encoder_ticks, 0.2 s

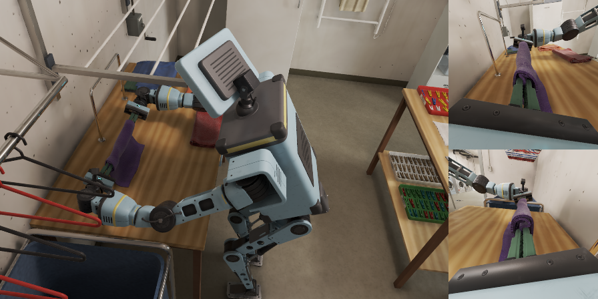R joints 86 25 -33 40 124 -88 -110, 656 -196 907, 4 99 -11, 94 0 33, 3. L joints 87 14 -34 41 118 -81 -107, 662 77 898, -1 -99 -13, -94 6 -33, 5. Torso joints 372. Base. Camera 127 1046 1994, 4 -73 -69, -99 -12 6
3030,2337,1674,2507,3462,1042,801,3,3036,2210,1661,2515,3386,1126,826,5,372,0,0,2048

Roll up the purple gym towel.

3032,2331,1685,2497,3444,1037,699,5,3033,2208,1673,2516,3369,1125,724,3,372,0,0,2048
